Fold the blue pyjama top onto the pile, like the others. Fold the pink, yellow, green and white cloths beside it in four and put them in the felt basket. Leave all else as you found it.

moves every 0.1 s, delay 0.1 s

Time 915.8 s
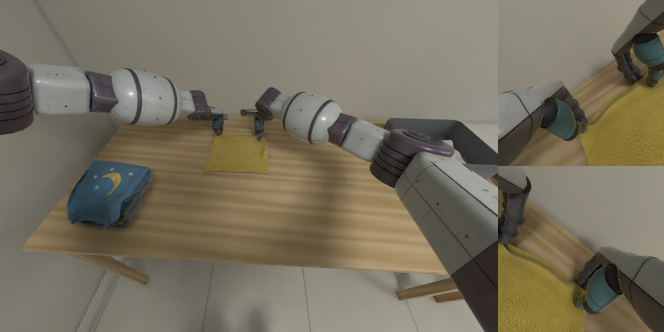C549 R510649434500600493496507600019t522538653i530578655m506575654e588577326 L462642431500600507486507401000t521449653i530437654m506437655e391535324 E500549

R500503496t500504500i500494500m500495500
R500503496t500504500i500494500m500495500
R500503497t500504500i500494500m500495500
R500503497t500504500i500493500m500495500
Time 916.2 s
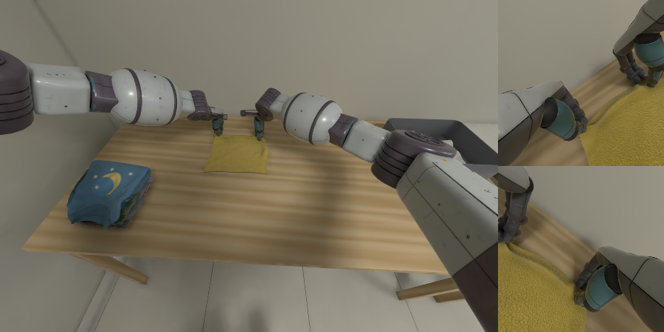C549 R510649432500600493496507600008t522542653i530572655m506569655e588578325 L462642431500600507486507401000t521449653i530437654m506437655e391535324 E500549

R501503497t500505500i500493499m500495500
R501503497t500505500i500492499m500494500
Rt500506500i500492499m500494500
R500503498t500506498i500494498m500496498
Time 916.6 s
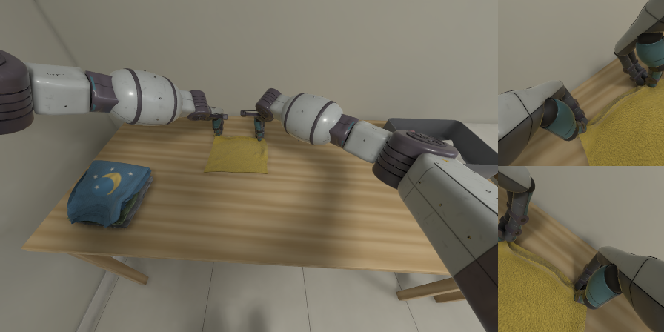C549 R510649432500600492496508600001t521545654i530567656m506565656e589578325 L462642431500600507486507401000t521449653i530437654m506437655e391535324 E500549

Rt501519494i499487495m500492496
R500504499t503530489i499481492m501488494
Rt504534487i499481491m501487494
Rt505529488
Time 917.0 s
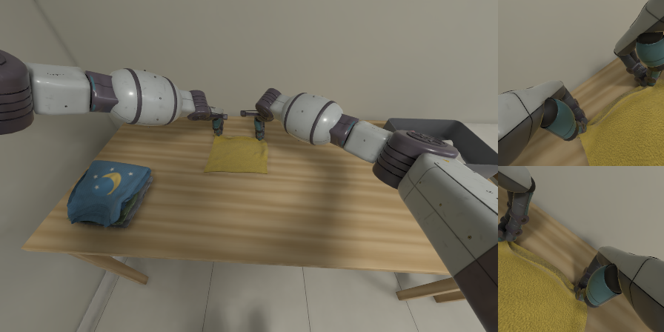C549 R510649432500600492496508600000t520550653i531557653m506559653e589578325 L462642431500600507486507401000t521449653i530437654m506437655e391535324 E500549

hold
hold
R501502499501500500500i499483492
R501500499502500500500
